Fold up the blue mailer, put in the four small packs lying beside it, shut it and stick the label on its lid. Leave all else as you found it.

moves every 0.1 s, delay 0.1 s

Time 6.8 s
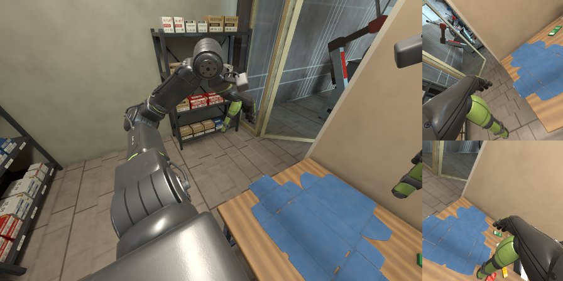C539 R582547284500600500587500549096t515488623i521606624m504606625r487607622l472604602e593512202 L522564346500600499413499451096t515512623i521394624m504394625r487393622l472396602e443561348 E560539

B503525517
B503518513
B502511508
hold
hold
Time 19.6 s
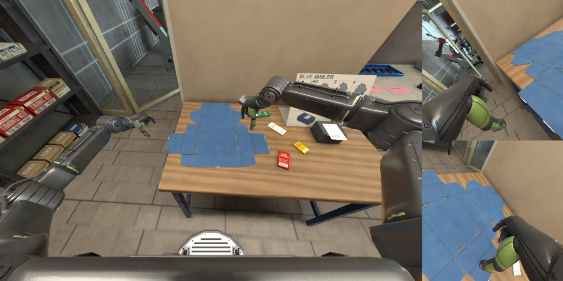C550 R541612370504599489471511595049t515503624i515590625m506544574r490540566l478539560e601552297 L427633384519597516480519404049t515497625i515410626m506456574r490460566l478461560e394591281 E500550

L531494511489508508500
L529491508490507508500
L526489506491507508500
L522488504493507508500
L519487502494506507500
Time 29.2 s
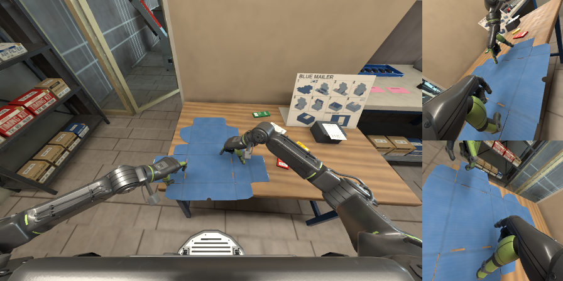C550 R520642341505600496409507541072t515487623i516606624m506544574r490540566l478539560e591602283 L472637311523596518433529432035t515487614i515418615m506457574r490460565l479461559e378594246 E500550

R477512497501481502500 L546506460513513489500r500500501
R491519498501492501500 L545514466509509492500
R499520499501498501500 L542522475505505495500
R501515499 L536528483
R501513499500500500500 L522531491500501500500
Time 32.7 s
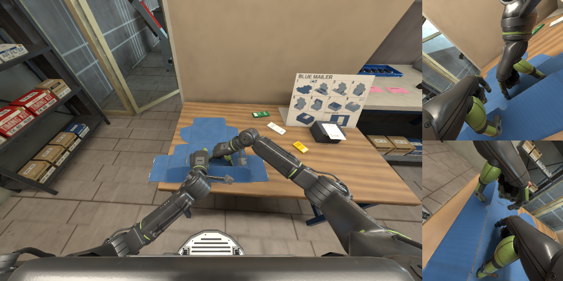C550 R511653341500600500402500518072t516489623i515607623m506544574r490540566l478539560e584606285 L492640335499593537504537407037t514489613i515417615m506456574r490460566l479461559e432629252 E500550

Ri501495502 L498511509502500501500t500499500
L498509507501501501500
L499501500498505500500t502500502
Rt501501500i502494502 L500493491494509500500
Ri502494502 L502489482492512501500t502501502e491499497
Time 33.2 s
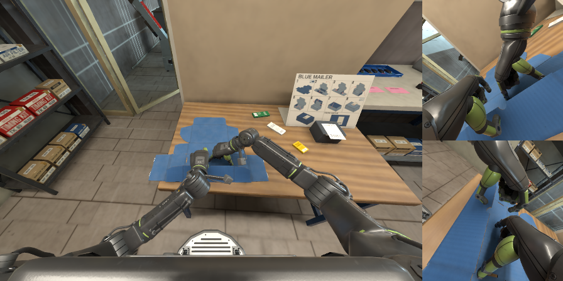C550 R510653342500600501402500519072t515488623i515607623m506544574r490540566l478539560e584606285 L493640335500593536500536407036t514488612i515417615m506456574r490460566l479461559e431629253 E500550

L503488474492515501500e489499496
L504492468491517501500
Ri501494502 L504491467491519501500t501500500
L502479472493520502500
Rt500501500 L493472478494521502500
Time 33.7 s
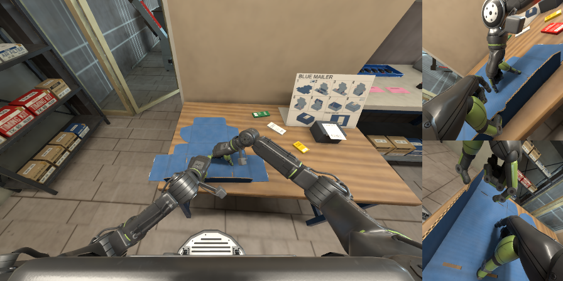C550 R510652341500600501402500519072t515488623i515606623m506544574r490540566l478539560e585606284 L495632317507598519466520408037t516489614i515417615m506456574r490460566l479461559e423627253 E500550

Rt500499499i502493502 L473480481494523503500t499500500
Rt500498499i502492502 L454492481495525504500
Rt499496499i501490503 L445498480495526504500
Rt499496498i501489503 L443499480495527504500
Ri501488503 L443498481495526503500
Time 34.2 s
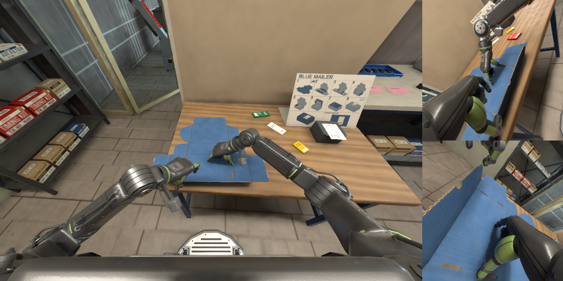C550 R510652341499600501402499519074t515486622i515605624m506544574r490540566l478539560e585606284 L473628306505600508427509432037t515489614i515417615m506456574r490460566l479461559e390608250 E500550

Rt500499499i502488504 L444498481495526504500
Rt500502501i502487503 L444498481495526504500
Rt500503502i502487503 L451499485496522503500
Rt500504503 L472499492498513502500
L491499498
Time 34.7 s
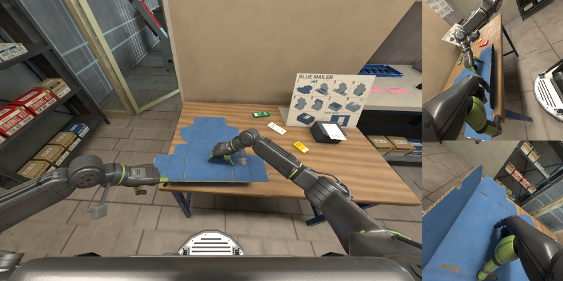C550 R510652341499600501402498519074t515485621i515604624m506544574r490540566l478539560e585606284 L448627297501600501406501466037t515489614i515417615m506456574r490460566l479461559e369575242 E500550

Rt501504501
Rt501504501
Rt501505501
hold
Rt500505501 L501500502
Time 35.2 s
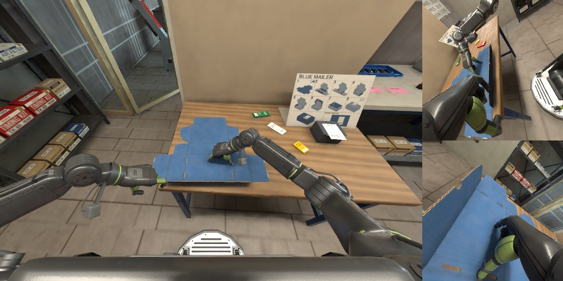C550 R510652341499600501402499519072t515487622i515604624m506544574r490540566l478539560e585606284 L447627297500600500406500467037t515489614i515417615m506456574r490460566l479461559e368571241 E500550

Rt500503500 L502500502
Rt500499500
Rt499496499
hold
hold
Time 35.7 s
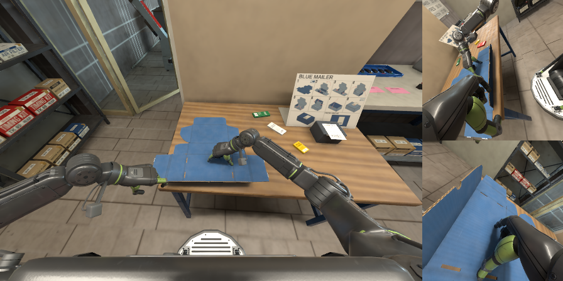C550 R510652341499600501402499519073t515485621i515604624m506544574r490540566l478539560e585606284 L448627297500600500406500467037t515489614i515417615m506456574r490460566l479461559e368572242 E500550

L500502501t500501500i500499501
Rt500501501 L498516504t501505508i500492511
Rt501503502 L497530508t500507510
L496535511t498505509e510529499
Rt501504501 L496532513t500503504
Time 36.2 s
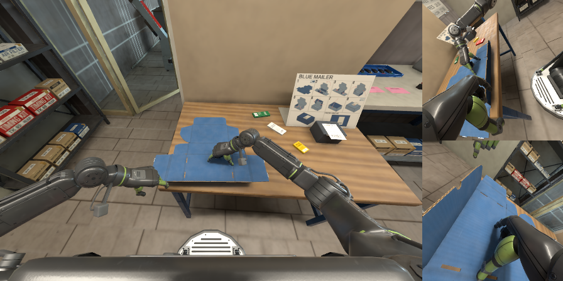C550 R510652341499600501402498519074t515485622i515604624m506544574r490540566l478539560e585606284 L446638300501600500406501467048t515496623i515409625m506456574r490460566l479461559e371580241 E500550

Rt501504501 L496518520
L498503527
Rt501504501 L500495531t500501500
L501494532
L508497532
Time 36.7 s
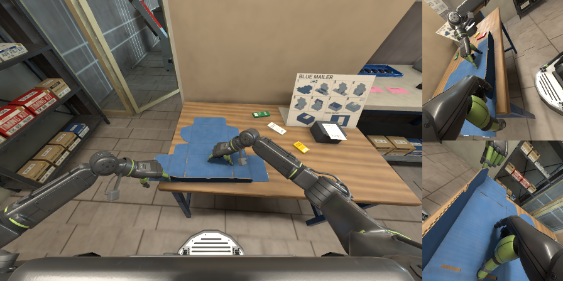C550 R510652341499600501402499519072t515487622i515604624m506544574r490540566l478539560e585606284 L445641314501600500405501468049t515497625i516410626m506456574r490460566l479461559e377591249 E500550

Rt500499500 L515501529500501500500i499500499
Rt500497499 L522503524500505500500
Rt499497499 L527504519500509501500
L531505512500512501500i499497500
L533505505500513500500i499497500
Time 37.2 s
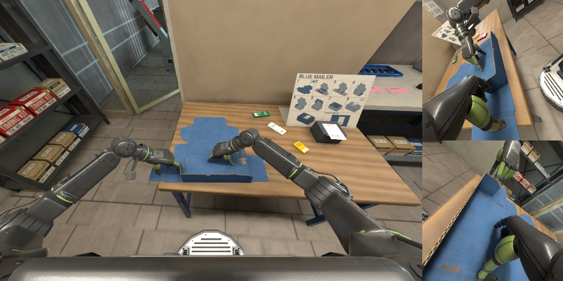C550 R510652341499600501402498519074t515485621i515604624m506544574r490540566l478539560e585606284 L457643325500600500402500480049t515497625i515411625m506456574r490460566l479461559e389601263 E500550

L532505496500513500500
L530506489500512500500
L523507485500508500500
L516505485500504500500i501499500
L504493495
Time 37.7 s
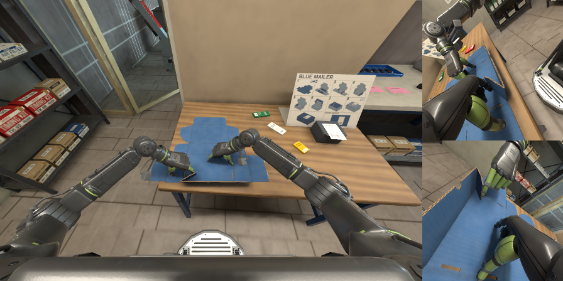C550 R510652341498600501402498519074t515485621i516604624m506544574r490540566l478539560e585606284 L471646320500600500400500498050t515497625i514409625m506456574r490460566l479461559e396605268 E500550

L493480507500498500500
Ri501487503 L488468512500496500500
L490459510500496499500
L492453507500496499500
L492453505500496500500i500501500
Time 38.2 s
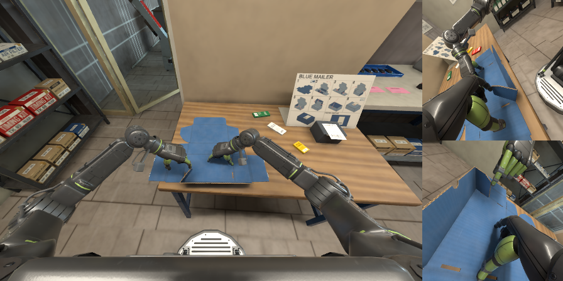C550 R510652341498600501402498519074t515485621i515604624m506544574r490540566l478539560e585606284 L466629324501600500400501492050t515497625i515408625m506456574r490460566l479461559e392599272 E500550

L495470503i500501500
Rt500499500 L499489501
hold
hold
hold
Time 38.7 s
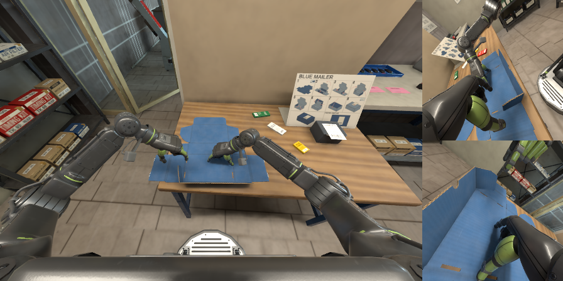C550 R510652341498600501402498519075t514484621i515604624m506544574r490540566l478539560e585606284 L465621325500600500400500490049t515497625i515409625m506456574r490460566l479461559e391596274 E500550

L494504526501494496500t500499499i500503497
L489508553502488493500t500497496i500506493
Rt501500499 L487509563502486491500t500496494i500505492
Rt501500500 L487510561503486491500t500496493i500504493
Rt501501500 L486513558504486492500t500497494i500502495
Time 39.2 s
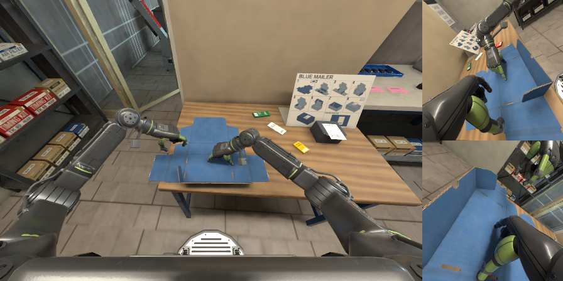C550 R510652341498600501402498518075t515484620i515604624m506544574r490540566l478539560e585606284 L461624349513599503405513472041t515493619i515416617m506456574r490460566l479461559e397598279 E500550

Rt500503502 L486519550503487494500t500497498i500502499
Rt500504502 L487532532502492496500t500492498i501506499m500500498r500500498l500500499
Rt500504502 L488545515502496498500t500498497i500500499m500500501r500500501l500500501
Rt500504502 L493547504t500500497i500498499m500500501r500500501
Rt500505502 L499541500m500500501r500500501l500500501
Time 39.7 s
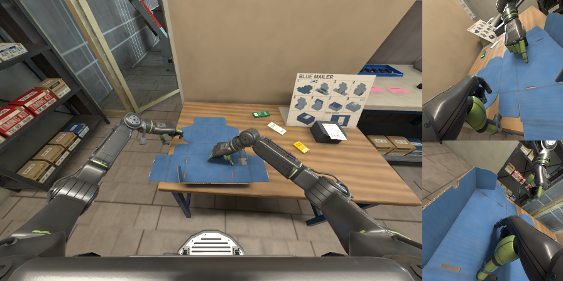C550 R510652341498600501402498518073t515485621i515604624m506544574r490540566l478539560e585606283 L455642365520598508411521460035t515488614i515419614m506457574r490460566l478461560e406602282 E500550

L502532499
Rt500505501 L504523499
Rt500504500 L506511499
Rt500502500 L509505499500500501500
Rt500499499 L512504499
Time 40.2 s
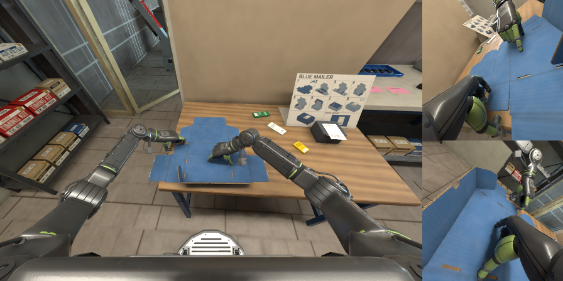C550 R510652341499600501402499519071t515487621i515604624m506544574r490540566l478539560e585606284 L457652366519598509411521460037t514489613i515417614m506456574r490460566l478461560e409605282 E500550

Rt500496499 L512504499
Rt500496499 L508504499
hold
Rt500499500 Lt503500501
Rt500502502
Rt501504502
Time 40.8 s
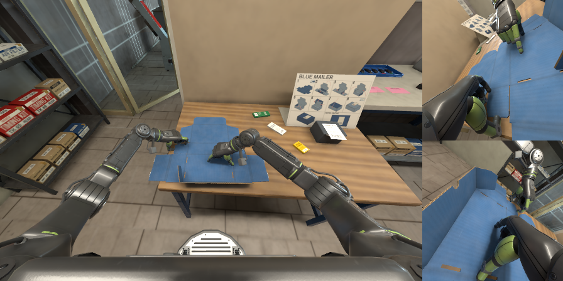C550 R510652341498600501402498519075t515484620i515604624m506544574r490540566l478539560e585606284 L460652366518598509411520460038t514490613i515417614m506456574r490460566l478461560e410606282 E500550

Rt501504502 L504503498t504500502
Rt501505502i502487503 L504501498
L504498498t504499501
Rt501505502 L503494498
L504489499t505497500
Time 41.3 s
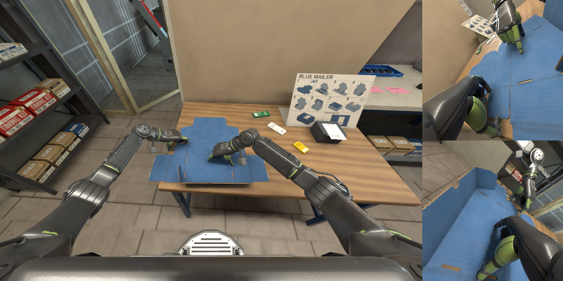C550 R510652341499600501402499519074t515485622i516604624m506544574r490540566l478539560e585606284 L460651366518598509410520460040t513491614i515417614m506456574r490460566l478461560e410606282 E500550

Rt500506502 L506484499
L509482499
Rt500506501 L511482499t505495499
Rt500506501 L514483499t505494498
L517484499
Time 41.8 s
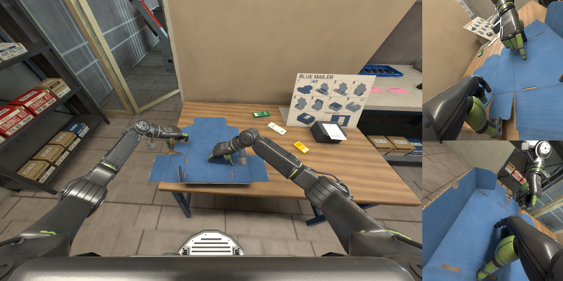C550 R510652341499600501402499519071t515487622i516604624m506544574r490540566l478539560e586606284 L462643365518598509410520460041t514492615i515417614m506456574r490460566l478461560e409604283 E500550

Rt500504501i501488503 L519486499
Rt500501500 L520490499t504493498
Rt500498499 L507497499t503494498
Rt500495498 L489505499
Rt500494498 L477515499
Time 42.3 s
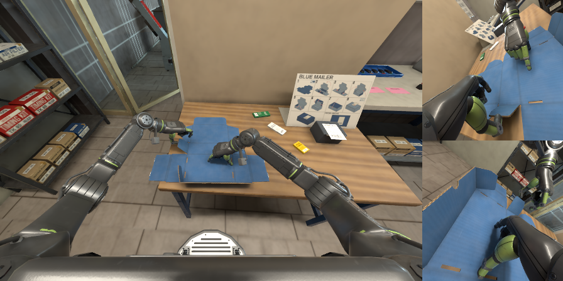C550 R510652341499600501402499519070t515489622i515604624m506544574r490540566l478539560e585606284 L465638366518598509410520461035t517487612i515417614m506456574r490460566l478461560e408603284 E500550

L475521499t499500500
L483524499t498503501
Rt500500501 L495523499t497504501
Rt500502502 L509517499
Rt500503502 L520509499
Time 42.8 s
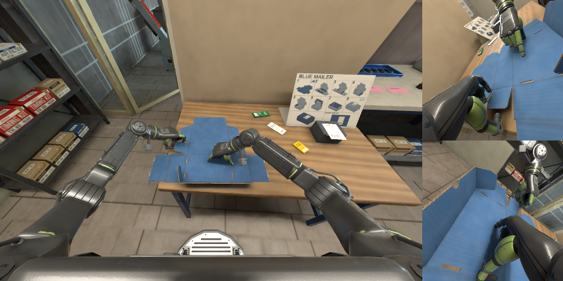C550 R510652341498600501402498518075t515484621i515604624m506544574r490540566l478539560e585606284 L458649365519598508411521460037t516488613i515417614m506456574r490460566l478461560e409605282 E500550

Rt500504502 L522498500
Rt501505502 L517487500e500496504
Rt501506502 L515480500
Rt501506502 L518478500
Rt501506502 L523481500500500499500
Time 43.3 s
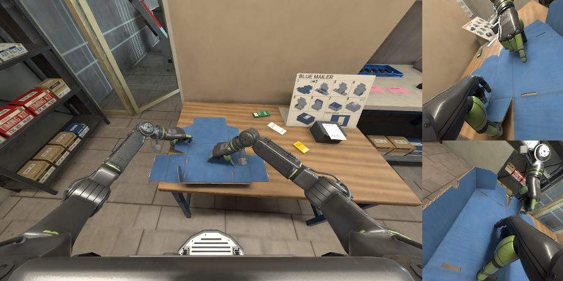C550 R510652341499600501402499518073t515485622i515604624m506544574r490540566l478539560e585606284 L468645365519598509411521460038t515490613i515417614m506456574r490460566l478461560e411605284 E500550

Rt501506502 L527486500
L528492500
L528498500
Rt501505501 L526504500t500498500
Rt501504501 L523508499
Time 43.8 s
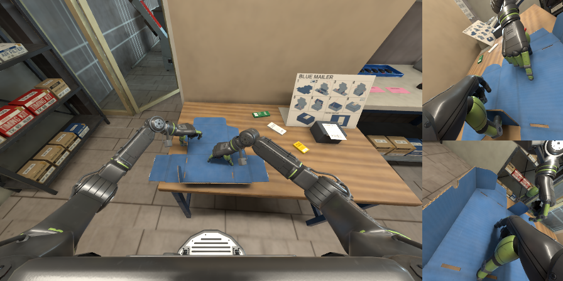C550 R510652341499600501402499518072t515487622i515604624m506544574r490540566l478539560e585606284 L482641365519598508411521460039t515490613i515417614m506456574r490460566l478461560e417605287 E500550

Rt500502500 L519512499
Rt500499499 L516514499
Rt500497499 L511513500
Rt500497499 L508511499
L504509499
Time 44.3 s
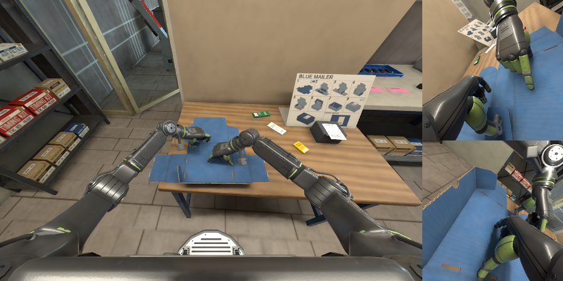C550 R510652341498600501402498518073t515486621i515604624m506544574r490540566l478539560e585606284 L490647365519598508411521460037t515489613i515417614m506456574r490460566l478461560e423607287 E500550

L503506499
L501492500t501500501
Ri501487503 L498475500
L493462501
L489457501
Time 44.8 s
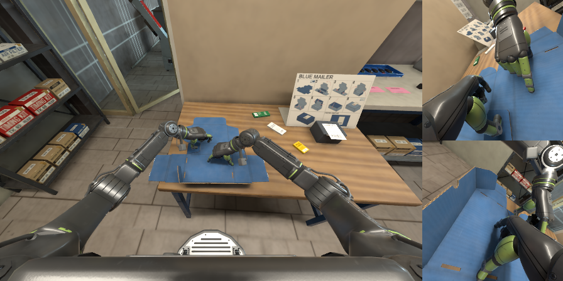C550 R510652341498600501402498518074t515485620i515604624m506544574r490540566l478539560e585606283 L491642365519598509411521460037t515489614i515417614m506456574r490460566l478461560e421606288 E500550

L483459497500501500500t500500499
L476464492
Rt499500500 L466477482499503499500
L456490472499504499500
L450498466500505500500
